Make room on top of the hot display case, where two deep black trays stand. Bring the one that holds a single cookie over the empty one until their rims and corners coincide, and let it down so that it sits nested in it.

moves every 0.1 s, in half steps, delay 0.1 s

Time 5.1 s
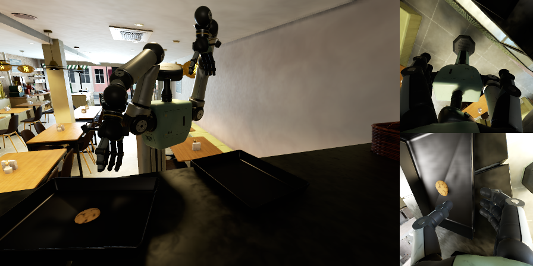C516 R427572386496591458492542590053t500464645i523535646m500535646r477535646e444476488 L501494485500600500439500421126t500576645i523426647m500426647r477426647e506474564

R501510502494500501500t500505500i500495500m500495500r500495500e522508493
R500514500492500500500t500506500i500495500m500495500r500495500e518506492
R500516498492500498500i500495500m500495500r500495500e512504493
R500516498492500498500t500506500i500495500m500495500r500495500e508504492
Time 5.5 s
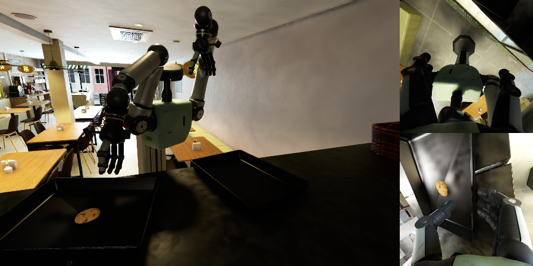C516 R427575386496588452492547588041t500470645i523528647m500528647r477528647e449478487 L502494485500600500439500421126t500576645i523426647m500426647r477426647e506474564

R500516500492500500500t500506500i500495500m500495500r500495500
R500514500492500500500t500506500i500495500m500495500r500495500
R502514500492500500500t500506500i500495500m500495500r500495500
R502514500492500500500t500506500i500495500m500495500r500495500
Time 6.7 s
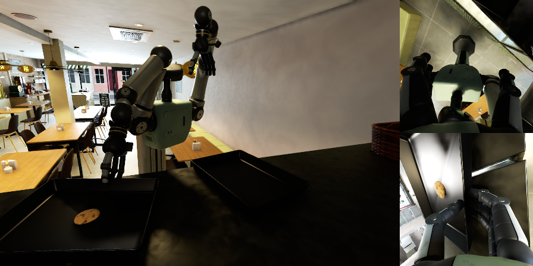C516 R428584384496581442492558581006t500489645i523512647m500512647r477512647e454479483 L501494485500600500439500421126t500576645i523426647m500426647r477426647e506474564

R498502508t500501500i500495500m500495500r500495500
R498502508t500507497i500497499m500497499r500497499
Rt500520489i500492496m500492496r500492496
R499500506t500531480i500488493m500488493r500488493
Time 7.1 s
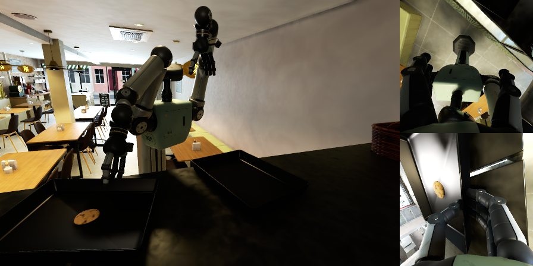C516 R428584385496581442492558581002t500489646i523508647m500508647r477508647e454480483 L501494485500600500439500421126t500576645i523426647m500426647r477426647e506474564

Rt500532479i500486493m500486493r500486493
Ri500486493m500486493r500486493 L499498504
hold
hold
hold
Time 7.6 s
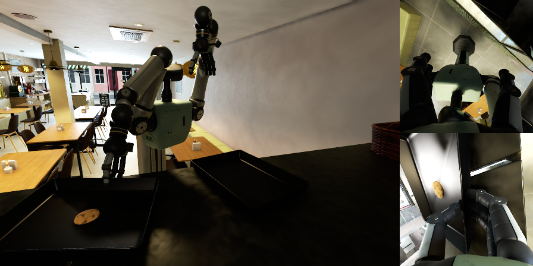C516 R428584385496581442492557581000t500491645i523508646m500508646r477508646e454480483 L501494485500600500439500421126t500576645i523426647m500426647r477426647e506474564

R500492502
R500486502e492496508
R500478500e483492512
R498476500e483492512
R498476500e489496510
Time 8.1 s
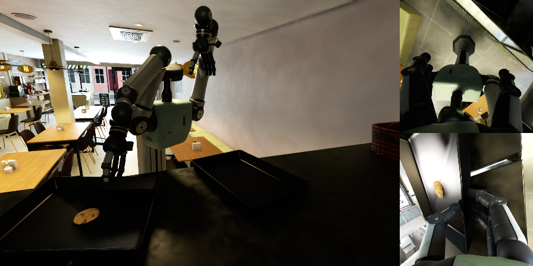C516 R428582385496582442492557582000t500491645i523508646m500508646r477508646e452479485 L501494485500600500439500421126t500576645i523426647m500426647r477426647e506474564

R499482498
R500488500496500499500
hold
hold
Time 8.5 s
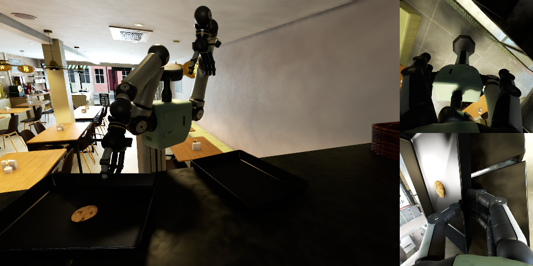C516 R428579384497582442492557582000t500491645i523508646m500508646r477508646e450478487 L501494485500600500439500421126t500576645i523426647m500426647r477426647e506474564

hold
R501492504496494499500
R503488503494488499500e504502499
R506486501494482501500e511504496
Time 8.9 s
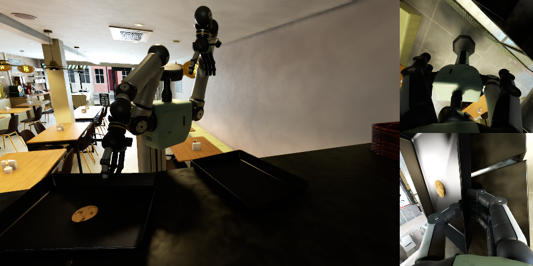C516 R428579384498581442491558581000t500491645i523508646m500508646r477508646e449477487 L501494485500600500439500421126t500576645i523426647m500426647r477426647e506474564

R510482502496478501500e507504496
R512478501494472499500e497500493
R512476501492466498500e491498488
R512476501494464499500e486496482
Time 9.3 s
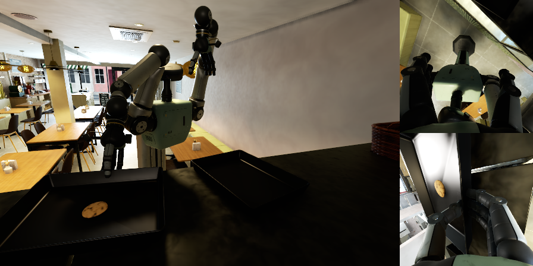C516 R431576383508580441477560577000t500491645i523508646m500508646r477508646e450478486 L501494485500600500439500421126t500576645i523426647m500426647r477426647e506474564

R512476501494464499500e485496478
R516478500494464499500e488498474
R520482503496466499500e490498471
R524484502496464499500e494500466
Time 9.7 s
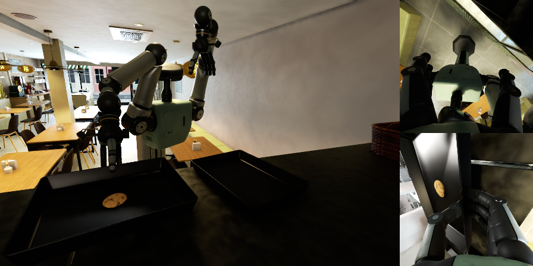C516 R435571382527578444456562565000t500491645i523508646m500508646r477508646e447477480 L501494485500600500439500421126t500576645i523426647m500426647r477426647e506474564

R526488502496464499500e495504460
R526490502498466500500e497506458
R528490503498464500500e498506456
R530490505498464500500e498508456
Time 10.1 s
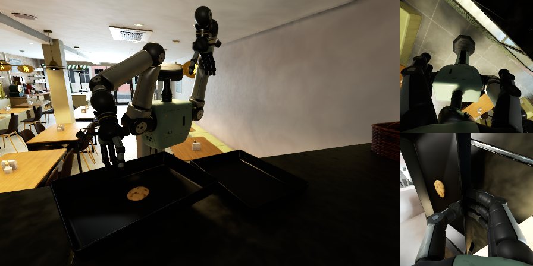C516 R441569382539578451441562552000t500491645i523508646m500508646r477508646e447478474 L501494485500600500439500421126t500576645i523426647m500426647r477426647e506474564

R536492506499464498500e492506463
R545494509499464498500e486504470
R555494509499464498500e489502475
R563494511499464498500e495504476
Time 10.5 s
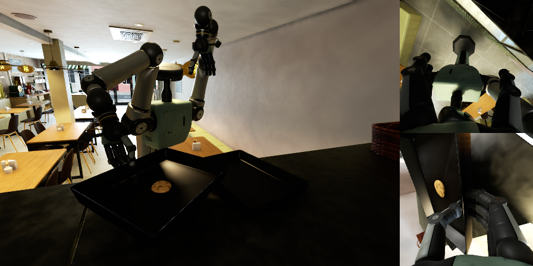C516 R449568382551578464429562535000t500491645i523508646m500508646r477508646e446479466 L501494485500600500439500421126t500576645i523426647m500426647r477426647e506474564

R567496512499464498500e495504478
R565498513499466498500e486502480
R567498514499466498500e487504476
R565496513499464498500t500531479i500486494
